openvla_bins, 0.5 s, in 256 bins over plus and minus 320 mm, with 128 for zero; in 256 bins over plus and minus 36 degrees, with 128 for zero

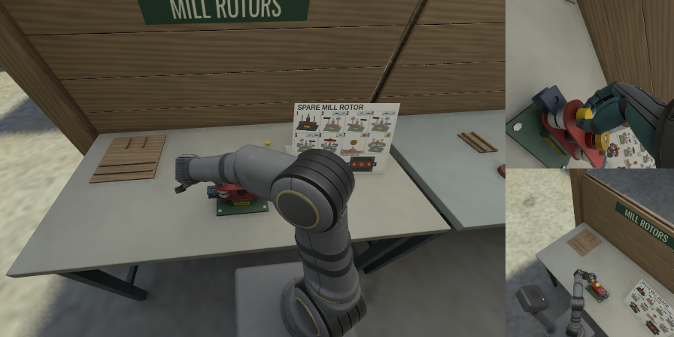R -108 41 674, 36 60 72, -10 -74 67, 18, tips 13 23 105, 17 54 105, 3 53 106. Base. Head -6 49. Camera 669, 0 -66 -75

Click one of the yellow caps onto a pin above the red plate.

128 129 129 128 128 128 46 128 125 129 128 129 128 127 130 128 128 128 128 128 128
